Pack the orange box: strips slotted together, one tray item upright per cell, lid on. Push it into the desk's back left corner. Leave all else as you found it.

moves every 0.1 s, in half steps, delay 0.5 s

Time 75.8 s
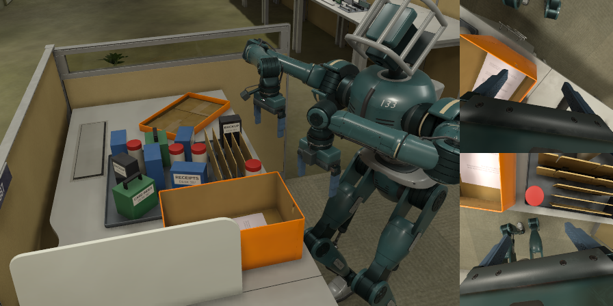C532 R520672557500600500444500583110e513629631 L547676482501600500556499417110e609632442

hold
R500496500 L500494500
R500482500e500482500 L500482500e500482500
R500466500e500464500 L500466500e500466500
R500452500e500454500 L500454500e500456500
R500448500e500454498 L500448500e500454502
R500452500e500458500 L500452500e500456502
R500460500e500460500 L500460500e500460500
R500462500e500460500 L500462500e500460500
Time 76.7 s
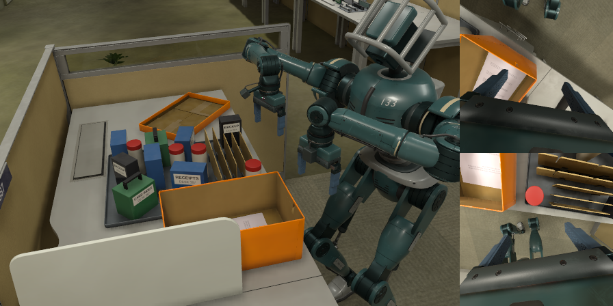C532 R520669557501600500444500583110e513628631 L547673482501600499556499417110e609630442

R500462500e500460500 L500462500e500460500
R500466500e500462500 L500466500e500462498
R500480500e500472502 L500480500e500472498
hold
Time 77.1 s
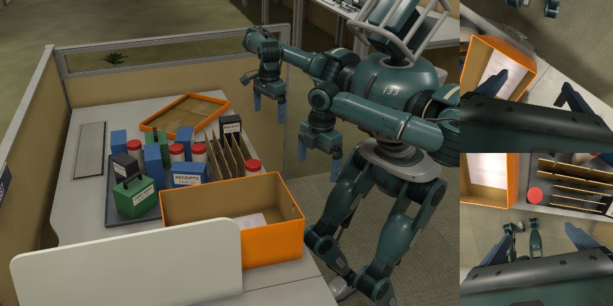C532 R520658557500600500444500583110e513618631 L547662482501600499556499417110e609621442

hold
hold
hold
hold
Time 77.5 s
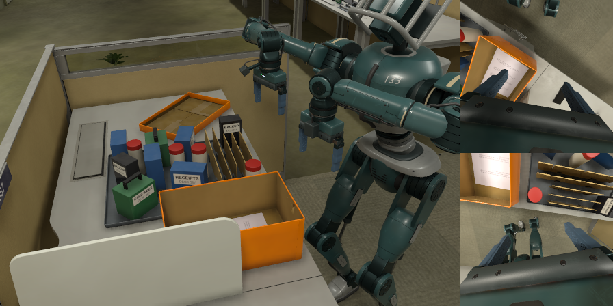C532 R520651557500600500444500583110e513609631 L547655482501600499556499417110e609612442

R504504509500518500490 L505506495500480500500
R509508521500540500476 L513512489500458500500
R513512530500556500500 L518518484500444500500
R515512532500566500462 L521520482500438500496
R514514534500570500500 L521520480502434500500
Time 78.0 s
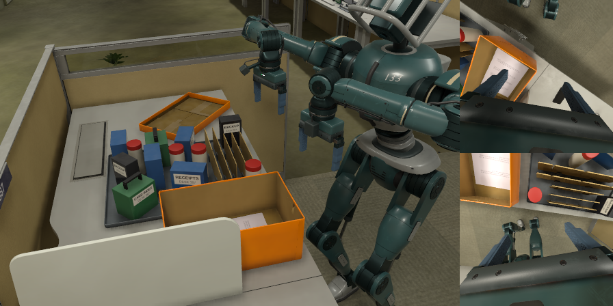C532 R520651557500600500444500583110e513608631 L547655482501600500556499417110e610611442

R514514534500570500460e516506535 L519520480502434500488
R513514532500572500461e517506533 L521524482502434499500
R513514532500572500460e517510531 L521524482502434499483
R515514532500570500465e517514531 L521526482502434500500
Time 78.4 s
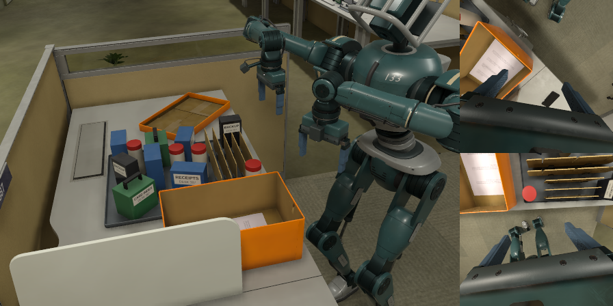C532 R522653562500600500473500596110e515610636 L550658479501600500580499440110e614612439

R515512532500570500461e517516531 L519526482502436500475
R515512532500568500500e519514531 L516526483504442501500
R513514532500562500473e518520527 L514524485504448501474
R510510525500548500500e515516522 L513522487502452500500
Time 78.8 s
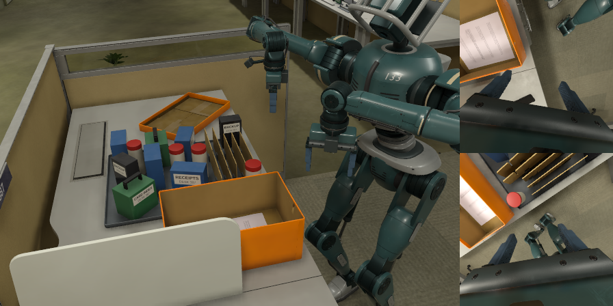C532 R526656569500600500525500597075e518612644 L555663475501600501599500485092e620613436

R506506516500532500500 L513522489502454500474
R502502507500516500500 L513522487504454501500
R501502502 L513522487504456501479
L511518488502462500500
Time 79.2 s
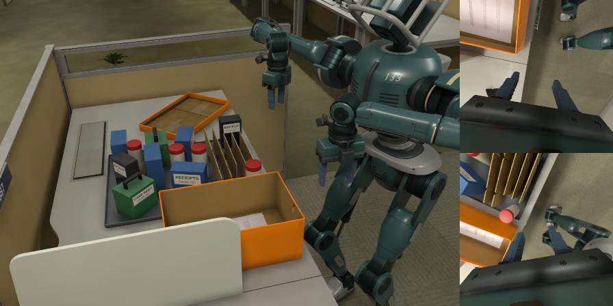C532 R529659576500600500570500572039e522615651 L558668471499600503595500530059e626615434

L510516492502468500500e515502497
L505510495502482500500e511496498
L501502496500494502500e506496499
hold
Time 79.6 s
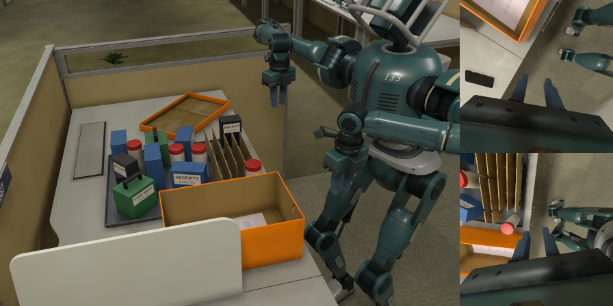C532 R530660579500600500583500556026e524617653 L561673468497600504579500561024e631618432

hold
hold
B500498493
B501496482
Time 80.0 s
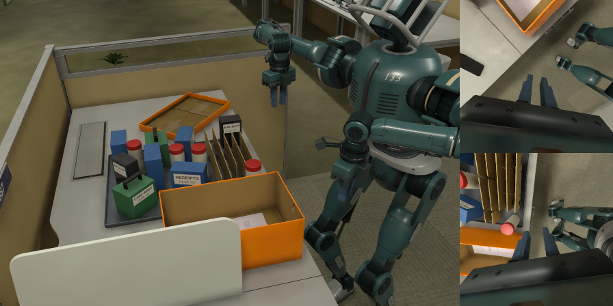C532 R530660579500600500583500556026e524617653 L563676467496600505566499575016e633618432

B502493469
L500500502 B503490457
B503487446
B503485438
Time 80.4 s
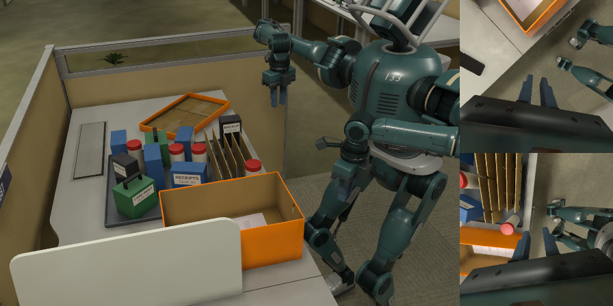C532 R530660580500600500583500556026e524617654 L562676467495600505566500575016e633618432

B503483431
B503482426
B503482424
B503482425
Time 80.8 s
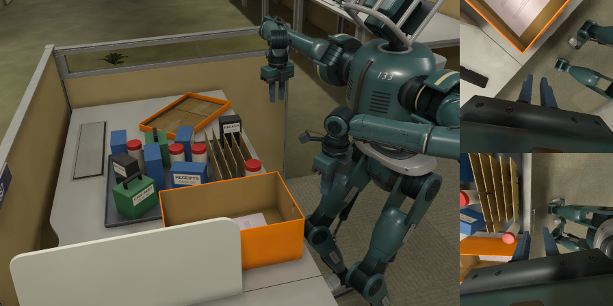C532 R530660594500600500589500545026e533617668 L548676478496600505575500566016e614618435

B503483428
B503484432
B503486438
B503488448
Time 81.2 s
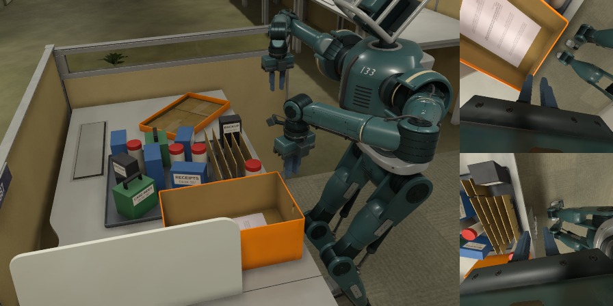C532 R533660616500600500596500527026e547617685 L529676499497600506586500551016e589618442

B502490458
B502492470
B501496483
B501498494
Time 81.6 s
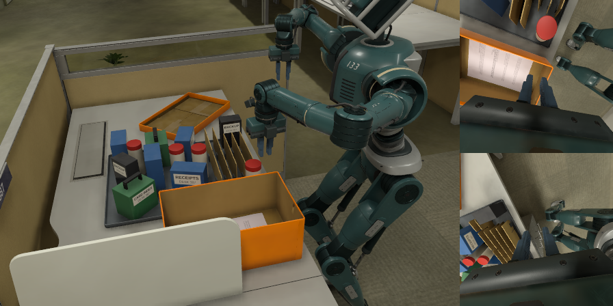C532 R543660642500600500600500504026e577617708 L512676529499600506596500529016e553618463

B503496500
L500500500 B507490501
B511483501
B515477500
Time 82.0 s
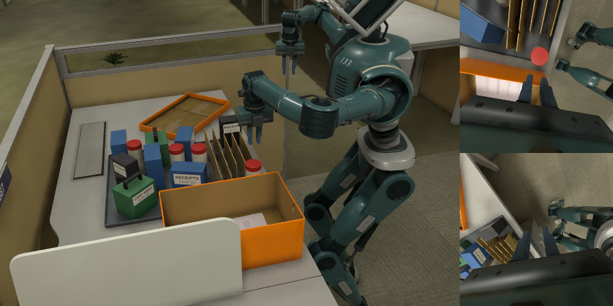C532 R548660652500600500600500494026e588617714 L506676543499600506598500520016e541618472

B518473501
B520470501
B522467501
B523465500
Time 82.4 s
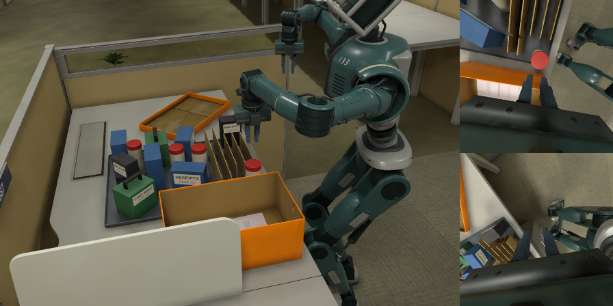C532 R546660656500600500600500494026e586617718 L504676547499600507598500520016e539618476

B523464501
B523465501
B522468501
B520470500
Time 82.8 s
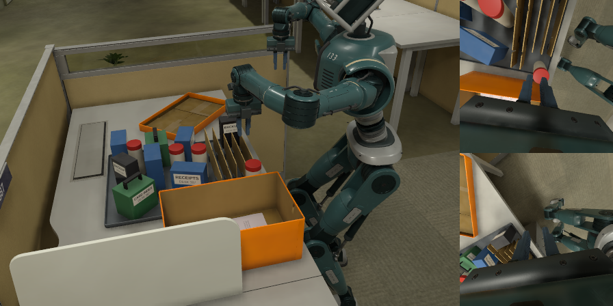C532 R539660667500600500600500495026e580617728 L498676558499600506598500520016e534618486

B517474500
B514479501
B510485501
B507490500
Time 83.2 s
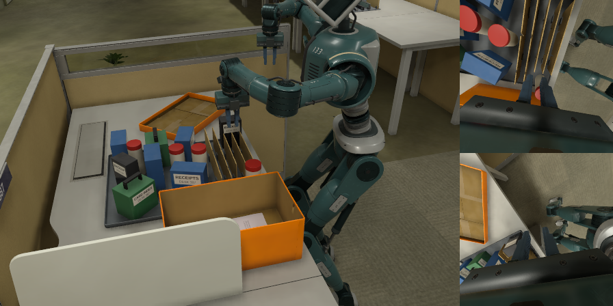C532 R529660685500600500600500495026e568617747 L487676575499600506598500520016e522618505

hold
hold
hold
hold
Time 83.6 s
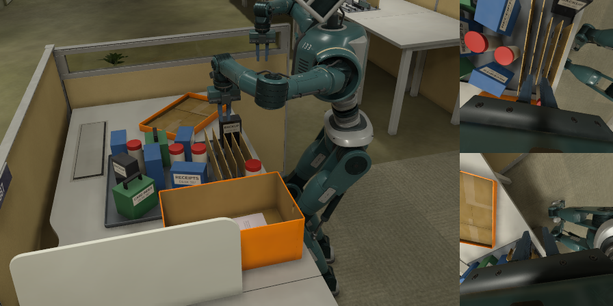C532 R523660694500600500600500495026e563617756 L482676584499600506598500520016e518618513

hold
L492520506492500498500
L487542509487502495500
L490558508491502496500
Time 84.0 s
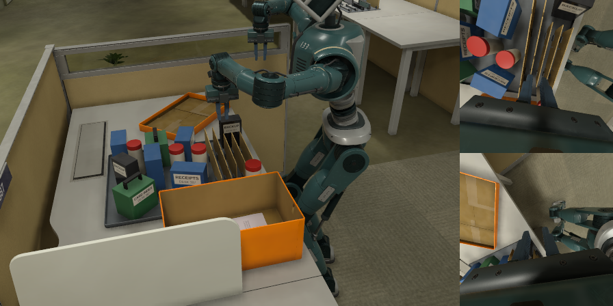C532 R522660695500600500600500495026e562617758 L481676586499600506598500520016e516618516

L495566503496500499500
L500558500
L500544500
L500526500
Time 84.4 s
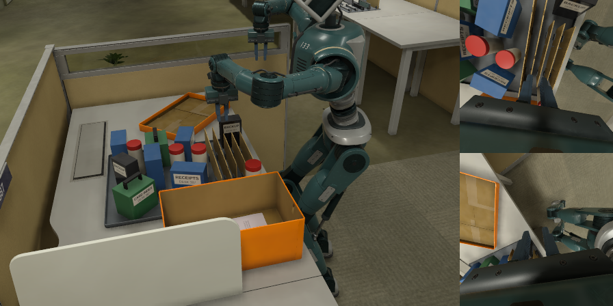C532 R522660695500600500600500495026e562617758 L480680587501600502598499520016e513619519

hold
L500502500
hold
hold
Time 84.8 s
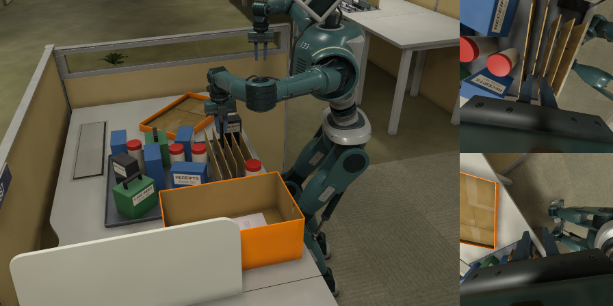C532 R522660695500600500600500495026e562617758 L479692587501600500598499520016e511624521

hold
L499520487500498500500
L497542477500498502500
L498560481500498502500
L499570494e495526503
L500570500e491522510
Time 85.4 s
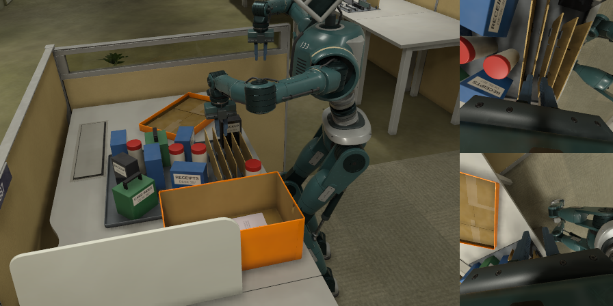C532 R522660695500600500600500495026e562617758 L479694587501600500598499520016e511625521

L500564502
L500546502
L500528500
L500512498
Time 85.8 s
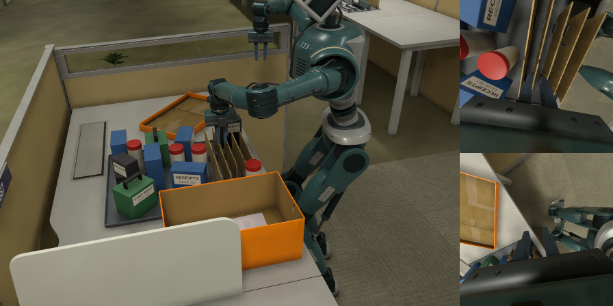C532 R522660695500600500600500495026e562617758 L479703584500600500598500521016e511630520

hold
L500500500
L500500502502500500484
hold
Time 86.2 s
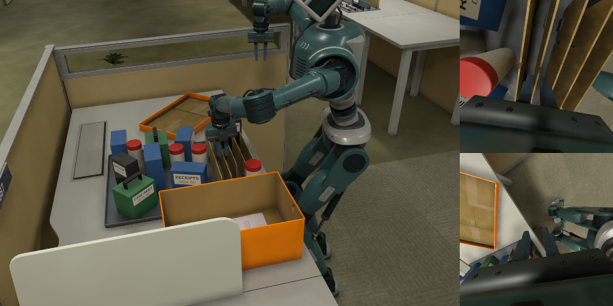C532 R522660695500600500600500495026e562617758 L479715584500600500598500521016e510634522

L500500500500500500500
hold
hold
hold
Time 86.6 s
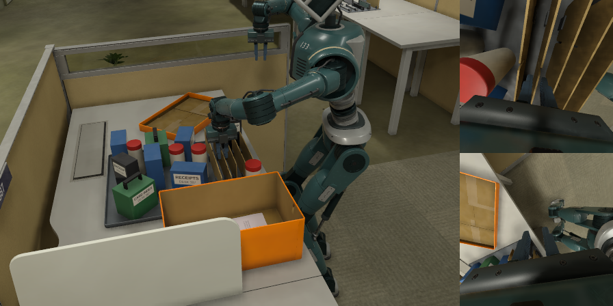C532 R522660695500600500600500495026e562617758 L479716584500600500598500521016e510634521

L500466500
L500432500
L500412500
L500406500
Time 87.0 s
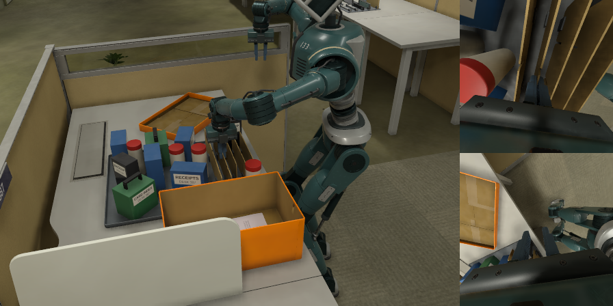C532 R522660695500600500600500495026e562617758 L479716584500600500598500521002e510634521

L500402498
L502402499
L501402496e512452495
L501408488500496500500
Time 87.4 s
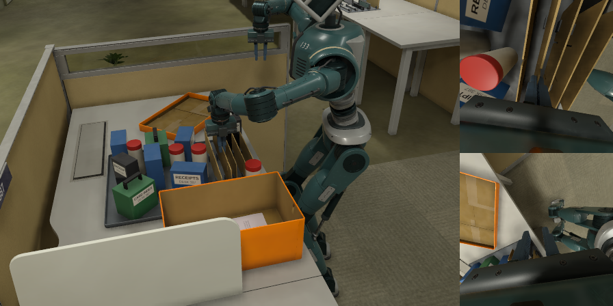C532 R522660695500600500600500495026e562617758 L479707584500600500598500521002e511631520

L506424458500484500500
L512448425500472498500
L514474399500462498500
L515492386500456500500
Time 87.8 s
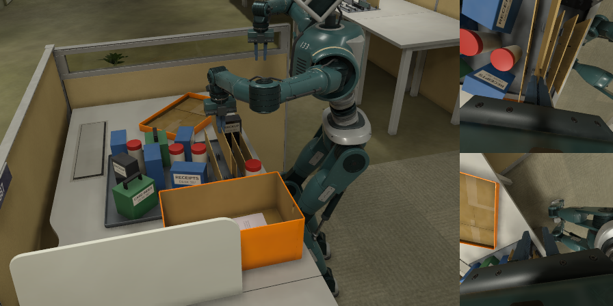C532 R522660695500600500600500495026e562617758 L479686584500600500598500521002e513623518

L516500382498454500500
L518500383498454500500
L517500381498452500500
L517500381500452500500
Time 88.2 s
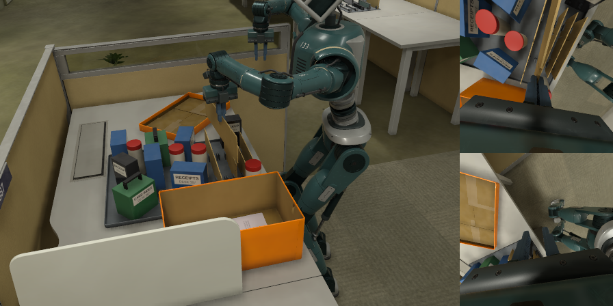C532 R522660695500600500600500495026e562617758 L481671569500600501592500539002e525617508

L516500382500452498500
L516502382500452498500
L517502381498452500500
L517500381498452500500
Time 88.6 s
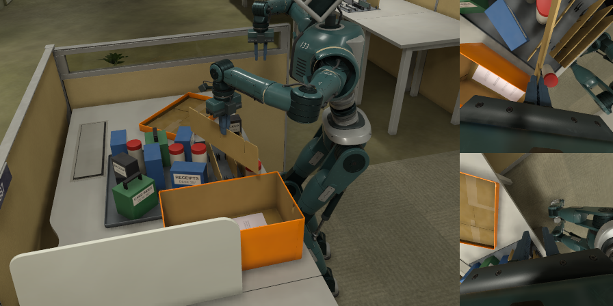C532 R522660695500600500600500495026e562617758 L484671544500600500573500569002e543623497

L517498381500452500500
L516500382500454500500
L516502382498456500500
L517504389498458500500
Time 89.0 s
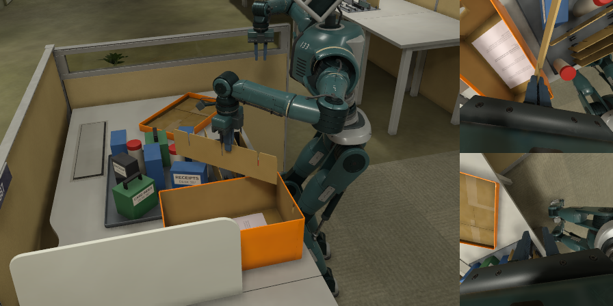C532 R522660695500600500600500495026e562617758 L487671521500600501547499588002e554627493

L512510415500468500500
L508516442500478500500
L503514472498490500500
L500506490
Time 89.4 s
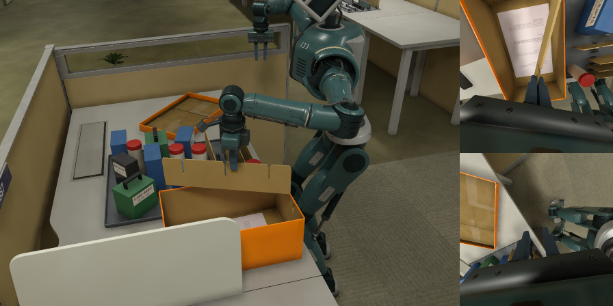C532 R522660695500600500600500495026e562617758 L492671492500600501510499600002e565630491

hold
hold
hold
L501510504500500502500
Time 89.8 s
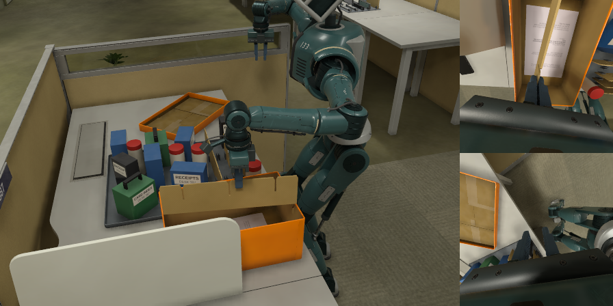C532 R522660695500600500600500495026e562617758 L494673479501600501492499600002e566630491

L502520507498498501500
L503534505
L500546502500498500500
L499552504500488500500
L499554504500480498500
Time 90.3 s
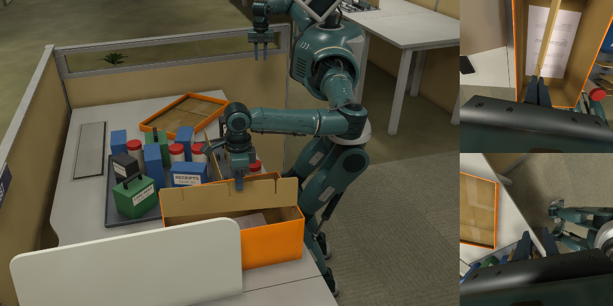C532 R522660695500600500600500495026e562617758 L494674478500600501492499600002e567630491

L497558503500482498500
L497562503500488500500
L500566502500494500500
L500568500
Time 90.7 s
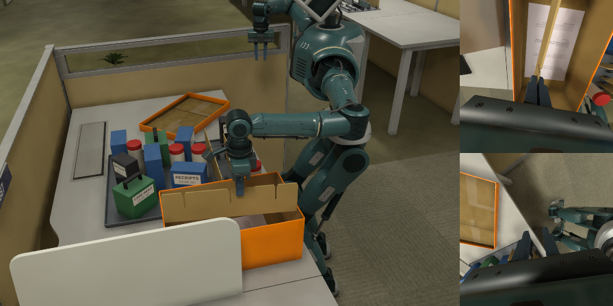C532 R522660695500600500600500495026e562617758 L494682479500600500490500599002e568631491

L500572500
L500570500
L500556500
L500540500
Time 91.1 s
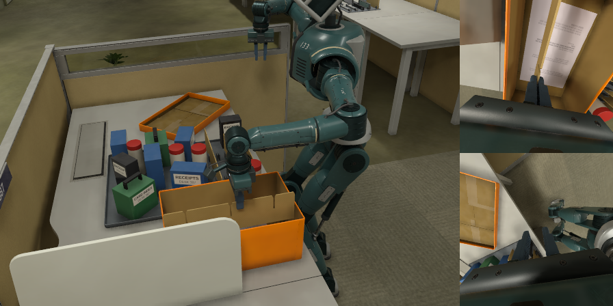C532 R522660695500600500600500495026e562617758 L494693480501600500478500598002e567631491

L500526500
L502518500
hold
L500502500
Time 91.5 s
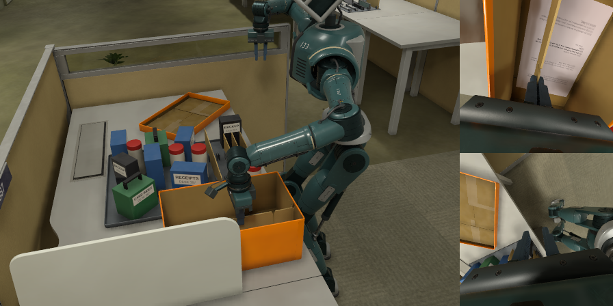C532 R522660695500600500600500495026e562617758 L494709480501600500478500597002e564632492

hold
hold
L500500500500500500515
hold
